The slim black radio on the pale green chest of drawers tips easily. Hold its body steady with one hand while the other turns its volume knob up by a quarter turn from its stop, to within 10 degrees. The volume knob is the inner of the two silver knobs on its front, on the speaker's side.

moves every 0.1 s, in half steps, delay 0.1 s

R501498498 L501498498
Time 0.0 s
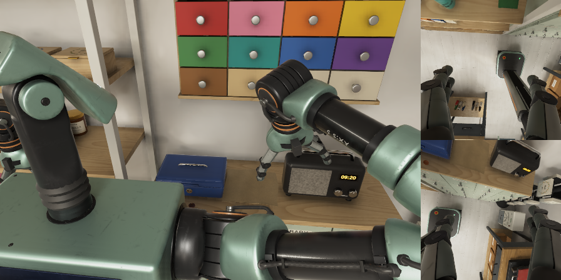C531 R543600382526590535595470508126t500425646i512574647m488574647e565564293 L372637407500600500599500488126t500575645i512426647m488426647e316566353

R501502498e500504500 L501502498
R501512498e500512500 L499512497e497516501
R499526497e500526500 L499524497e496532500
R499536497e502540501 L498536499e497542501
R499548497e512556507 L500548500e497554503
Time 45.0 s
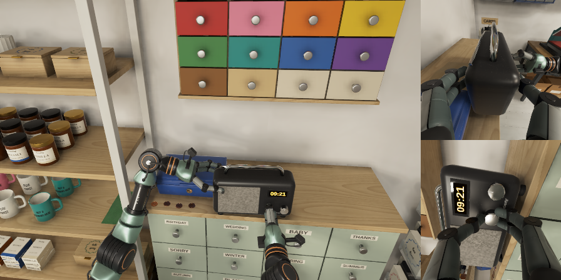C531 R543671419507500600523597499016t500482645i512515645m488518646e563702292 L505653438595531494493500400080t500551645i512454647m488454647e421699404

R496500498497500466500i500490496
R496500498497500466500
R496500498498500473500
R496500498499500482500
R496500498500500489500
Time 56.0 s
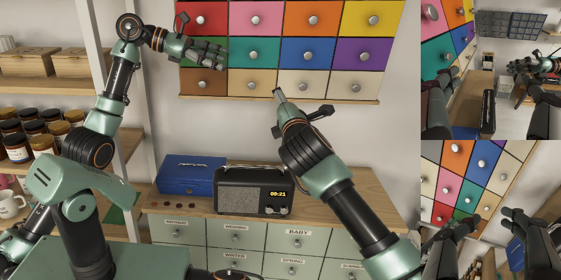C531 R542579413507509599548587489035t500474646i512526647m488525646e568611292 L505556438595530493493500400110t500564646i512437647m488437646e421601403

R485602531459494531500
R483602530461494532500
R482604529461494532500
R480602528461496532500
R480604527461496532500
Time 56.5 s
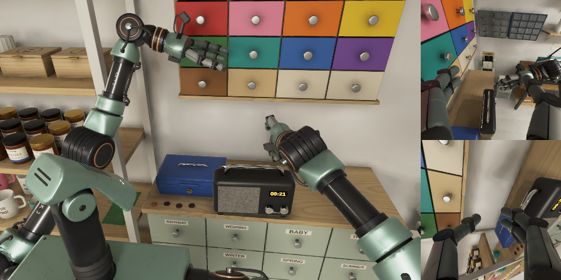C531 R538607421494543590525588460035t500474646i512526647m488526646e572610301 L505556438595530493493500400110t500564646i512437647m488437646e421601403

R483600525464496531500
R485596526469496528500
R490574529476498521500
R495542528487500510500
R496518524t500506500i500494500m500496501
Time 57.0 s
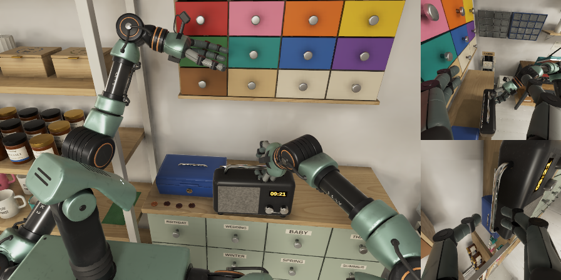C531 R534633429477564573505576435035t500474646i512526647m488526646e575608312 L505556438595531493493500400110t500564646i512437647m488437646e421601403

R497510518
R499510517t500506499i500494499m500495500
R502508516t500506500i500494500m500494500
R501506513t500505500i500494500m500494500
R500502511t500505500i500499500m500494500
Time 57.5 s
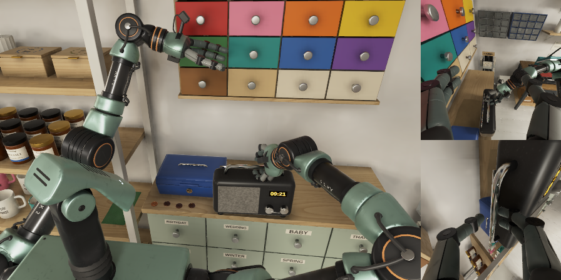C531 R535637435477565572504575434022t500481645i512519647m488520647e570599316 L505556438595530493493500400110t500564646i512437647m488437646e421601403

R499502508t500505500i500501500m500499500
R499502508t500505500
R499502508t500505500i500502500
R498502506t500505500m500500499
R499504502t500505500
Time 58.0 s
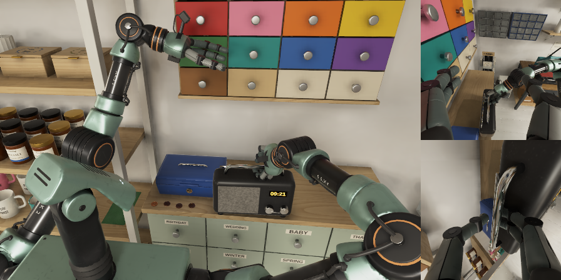C531 R535638438477565572504575434012t500489646i512519647m488518647e567594319 L505555438595530493493500400110t500564646i512437647m488437646e421601403

R498504499i500499500m500499500
R497504501t500506497i500494498m500493498
Rt500515491i500487495m500485495
Rt500523485i500480492m500478491
Rt500522485i500481491m500480491
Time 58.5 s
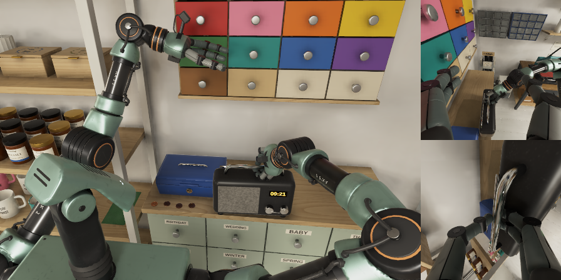C531 R535640439477565572505575434000t500501641i512510644m488510644e567594319 L505556438595531493493500400110t500564646i512437647m488437646e421601403

Rt500514492i500487495m500486494
R498494495i500488495m500486494
Rt500488507i500502504m500506503
R498488495t500488506
R499478493i500499502
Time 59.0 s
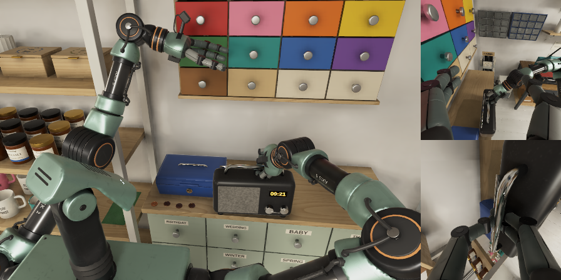C531 R535640439477565572504575434000t500503641i512508644m488508645e567594319 L505555438595531493493500400110t500564646i512437647m488437646e421601403

R501468492i500496500
R503460493t500509496i500491496m500490496
R517458490t500521488i500480490m500478491
R534466486t500528481i500474485m500470486
R559476487500502500500t500520485i500478488m500473487
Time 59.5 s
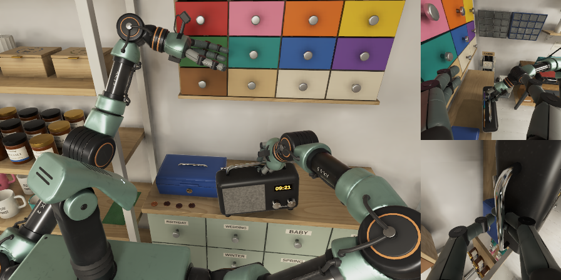C531 R537634438477565572505575434000t500502642i512507646m488515647e566592317 L505556438595530493493500400110t500564646i512437647m488437646e421601403

R578484489500504500500t500516489
R591490500500506500500m500479490
R596492513498508499500m500482491
R596494524498508499500
R594492530498508499500i500480489m500480490
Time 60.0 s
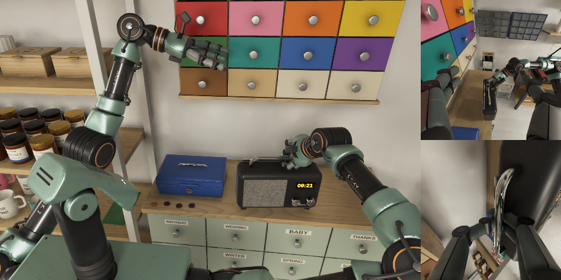C531 R560631440479565573501575434000t500506639i512505644m488510645e576607319 L506556438595531493493500400110t500564646i512437647m488437646e421601403

R593490536500508500500i500480490
R593490538500508500500i500481490m500479489
R590492539500506500500t500515489
R589490541501506498500i500480489m500480490
R582494538501506498500
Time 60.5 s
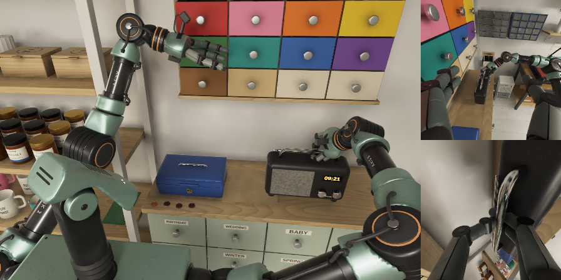C531 R585632451483565574498575434000t500507639i512505644m488508645e571598333 L505556438595531493493500400110t500564646i512437647m488437646e420601404

R567498532501506498500
R544508520
R522516509i500481490
R505520498
R497518492
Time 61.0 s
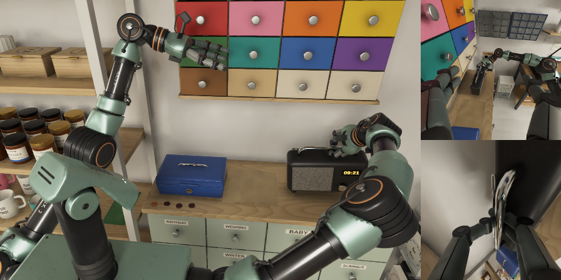C531 R599636459486565575497575434000t500507639i512504644m488508645e570598343 L505556438595531493493500400110t500564646i512437647m488437646e421601404

R494510493i500480489
R494508498
R494506500497500501500t500516489m500482491
R494500500m500480489
hold
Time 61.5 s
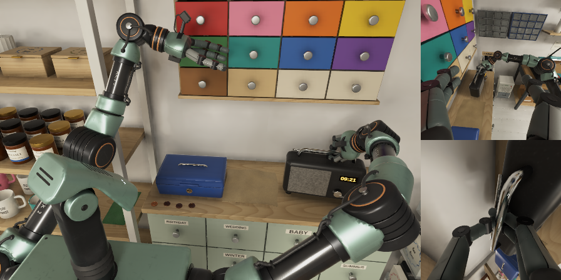C531 R600640459486564575496575435000t500506639i512504644m488507645e570599344 L505556438595531493493500400110t500564646i512437647m488437646e420601404

Rt500516488
R493502495t500514490i500483491m500483491
R493500497t500506496i500493497m500493497
R493496497t500499500i500501500m500501500
R493494495t500492501i500504500m500505500
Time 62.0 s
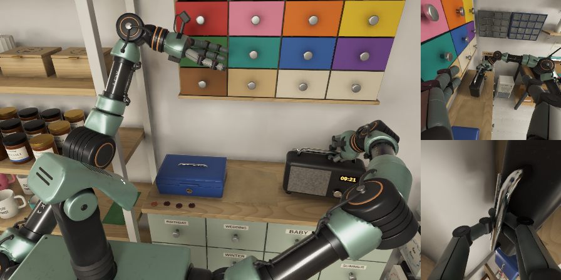C531 R599640459486565575496575434000t500506640i512505645m488507645e570599344 L505555438595530493493500400110t500564646i512437647m488437646e420601404

R496492494t500491501i500505500m500505500
R496490490t500480504i500513501m500513500
R495490487t500476506i500521502m500520501
R493492484t500478504i500516501m500520500
R493492484t500486502m500511500
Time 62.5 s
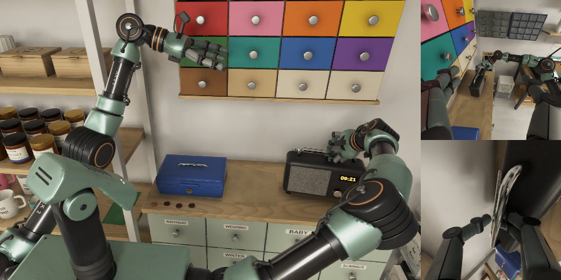C531 R599639458485565575496575434014t500488643i512517646m488520646e570599343 L505555438595530493493500400110t500564646i512437647m488437646e421601403

R492492484t500492501i500505501m500501500
R490492481i500504501
R491486479i500502500m500496500
R491482479t500499500m500497500
R490478477i500499500
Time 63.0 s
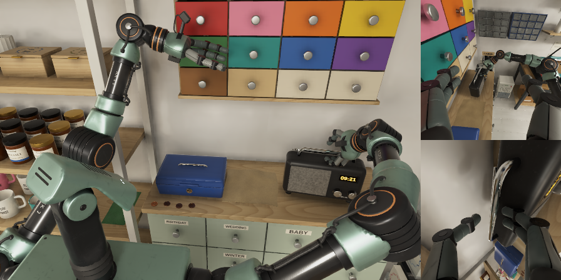C531 R598637454486565575496575434037t500473645i512527647m488528646e572600338 L505556438595531493493500400110t500564646i512437647m488437646e421601403

R486478471t500497500i500502500m500502500
R479472466t500493500i500506500m500506500
R474462463
R469454464
R465450469
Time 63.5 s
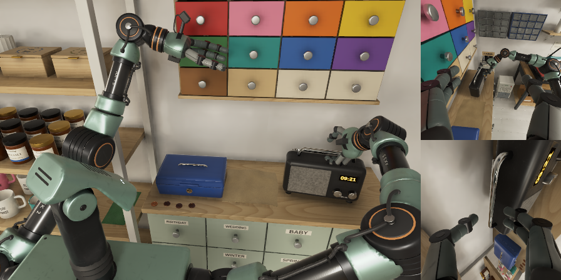C531 R594630447486565575496575434046t500468645i512531647m488531646e574602329 L505556438595531493493500400110t500564646i512437647m488437646e420601403

R464448472
R466448473
R470456477
R477466482
R487480488500500500500
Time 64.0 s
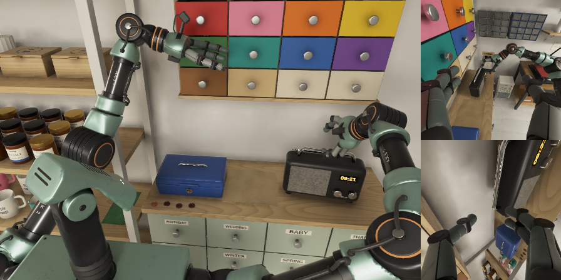C531 R586618440486565575496575434049t500466645i512533646m488532646e572599322 L505556438595530493493500400110t500564646i512437647m488437646e420601403

hold
R496498498
R496498498
hold
hold
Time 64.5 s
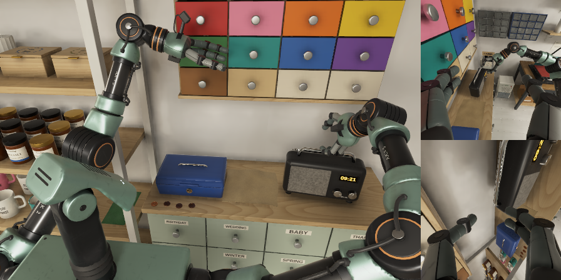C531 R585616439486565575496575434049t500466645i512533646m488532646e571598322 L505556438595531493493500400110t500564646i512437647m488437646e421601403

hold
hold
hold
hold
hold
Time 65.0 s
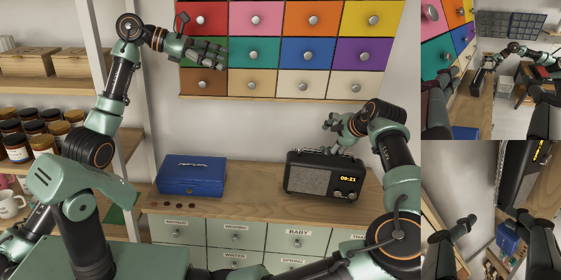C531 R585616439486565575496575434049t500466645i512533646m488532646e571598322 L505556438595530493493500400110t500564646i512437647m488437646e421601403

hold
hold
hold
hold
hold
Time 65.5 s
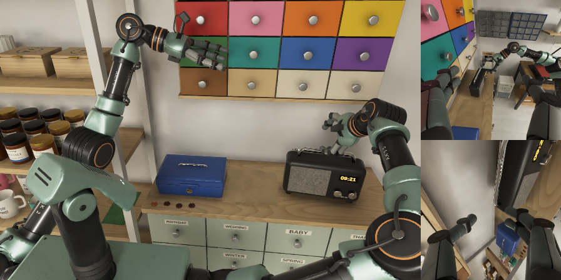C531 R585616439486565575496575434049t500466645i512533646m488532646e571598322 L505556438595530493493500400110t500564646i512437647m488437646e421601403

done
